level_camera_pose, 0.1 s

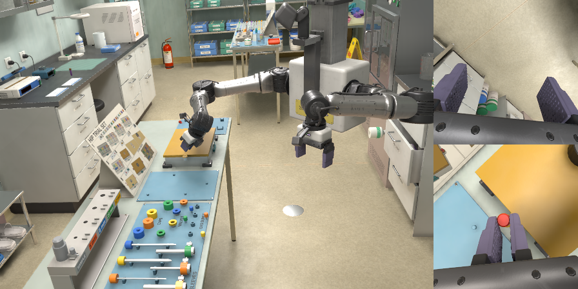R -194 754 1657, -49 78 39, 63 0 78, 14. L 255 600 1164, 0 100 0, -62 0 78, 94. Base. Camera 864, -3 42 91, 100 8 0
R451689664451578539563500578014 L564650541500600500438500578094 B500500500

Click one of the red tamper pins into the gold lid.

R452692663451577541565501576000
